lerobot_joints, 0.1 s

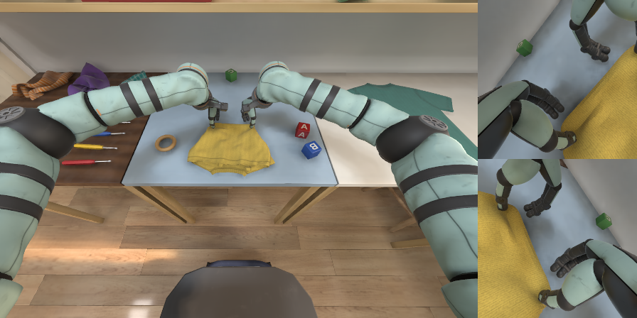R joints 90 39 -64 78 87 -77 59, 651 -35 35, -15 0 -99, 90 42 -13, 30, tips 13 18 104, 18 61 105, 3 61 105. L joints 93 46 -71 85 84 -81 80, 652 87 36, -13 0 -99, -98 14 13, 30, tips 12 -18 104, 18 -61 105, 4 -61 105. Torso joints 121. Base. Head 0 40. Camera 232 0 447, 53 0 -84, 0 -100 0
{"right_j1.pos": 90.3, "right_j2.pos": 38.5, "right_j3.pos": -63.9, "right_j4.pos": 78.4, "right_j5.pos": 87.0, "right_j6.pos": -77.4, "right_j7.pos": 58.6, "right_grip.pos": 38, "right_thumb_x.pos": 12.6, "right_thumb_y.pos": 18.1, "right_thumb_z.pos": 104.3, "right_index_x.pos": 17.6, "right_index_y.pos": 60.8, "right_index_z.pos": 105.4, "right_middle_x.pos": 3.4, "right_middle_y.pos": 61.1, "right_middle_z.pos": 104.9, "left_j1.pos": 92.8, "left_j2.pos": 45.9, "left_j3.pos": -70.8, "left_j4.pos": 85.3, "left_j5.pos": 84.4, "left_j6.pos": -81.1, "left_j7.pos": 79.7, "left_grip.pos": 38, "left_thumb_x.pos": 12.5, "left_thumb_y.pos": -17.9, "left_thumb_z.pos": 104.2, "left_index_x.pos": 18.0, "left_index_y.pos": -61.0, "left_index_z.pos": 104.8, "left_middle_x.pos": 3.5, "left_middle_y.pos": -60.8, "left_middle_z.pos": 105.3, "t1.pos": 120.8, "forward.pos": 0.0, "left.pos": 0.0, "turn_left.pos": 0.0, "pan.pos": 0.0, "tilt.pos": 40.1}

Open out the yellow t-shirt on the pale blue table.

{"right_j1.pos": 91.1, "right_j2.pos": 38.6, "right_j3.pos": -63.6, "right_j4.pos": 78.1, "right_j5.pos": 88.0, "right_j6.pos": -78.2, "right_j7.pos": 58.5, "right_grip.pos": 38, "right_thumb_x.pos": 12.6, "right_thumb_y.pos": 17.2, "right_thumb_z.pos": 104.2, "right_index_x.pos": 17.4, "right_index_y.pos": 61.3, "right_index_z.pos": 105.2, "right_middle_x.pos": 3.1, "right_middle_y.pos": 62.0, "right_middle_z.pos": 105.6, "left_j1.pos": 93.6, "left_j2.pos": 46.1, "left_j3.pos": -70.5, "left_j4.pos": 85.2, "left_j5.pos": 85.5, "left_j6.pos": -81.8, "left_j7.pos": 79.6, "left_grip.pos": 38, "left_thumb_x.pos": 12.6, "left_thumb_y.pos": -18.0, "left_thumb_z.pos": 104.2, "left_index_x.pos": 17.2, "left_index_y.pos": -61.8, "left_index_z.pos": 105.5, "left_middle_x.pos": 3.4, "left_middle_y.pos": -61.4, "left_middle_z.pos": 105.2, "t1.pos": 120.8, "forward.pos": 0.0, "left.pos": 0.0, "turn_left.pos": 0.0, "pan.pos": 0.1, "tilt.pos": 40.0}
